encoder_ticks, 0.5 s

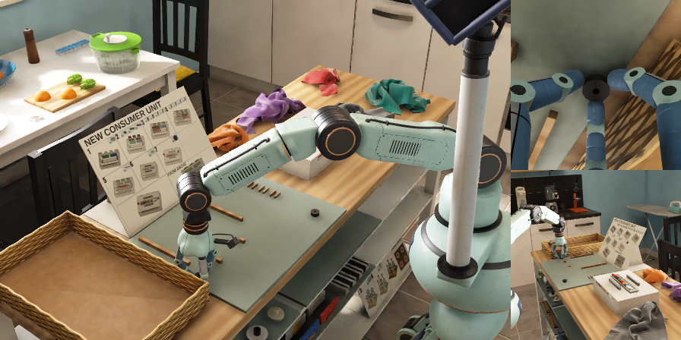R joints -47 64 48 -5 64 -37, 453 504 29, 0 0 -100, 7 100 0, 26, tips 0 -21 146, 18 10 147, -18 11 146. Torso joints 301. Base. Camera -331 1342 1074, 49 -68 -54, -81 -59 0
1511,2772,2593,1988,2780,1628,26,0,-21,146,18,10,147,-18,11,146,301,0,0,2048

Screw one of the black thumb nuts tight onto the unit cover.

1511,2770,2595,1989,2780,1628,6,0,-12,144,6,3,142,-7,4,142,301,0,0,2048
